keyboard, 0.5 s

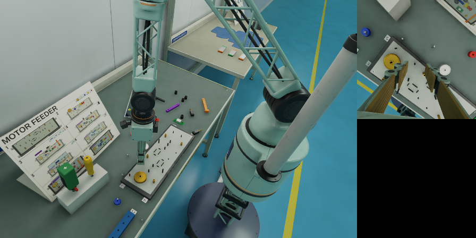R -61 824 620, -1 100 0, -5 0 100, 52. Base. Camera 1705, 9 68 73, 99 -13 0

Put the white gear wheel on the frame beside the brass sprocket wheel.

> f16 w94 e15
